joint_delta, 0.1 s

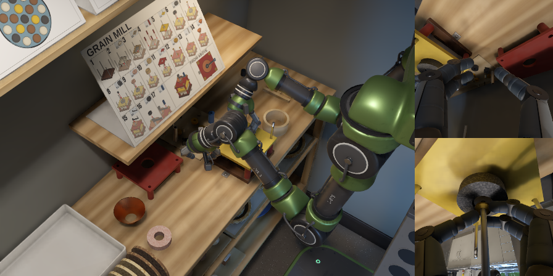R joints -13 15 96 41 -91 149, 501 -11 122, -31 18 -93, -50 -87 0, 8, tips 0 -15 128, 12 15 131, -12 6 129. L joints -4 2 125 -17 -85 -129, 537 188 191, 25 -26 -93, 71 70 0, 31, tips 0 25 145, 12 -23 146, -12 -23 146. Torso joints 680. Base. Camera -57 991 1427, 38 -53 -76, -81 -59 1

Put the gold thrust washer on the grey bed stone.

R499497490499512491492t500502499i500495498m500499500 L500500500500500500501t500500500i500500500m500500500 B500500500
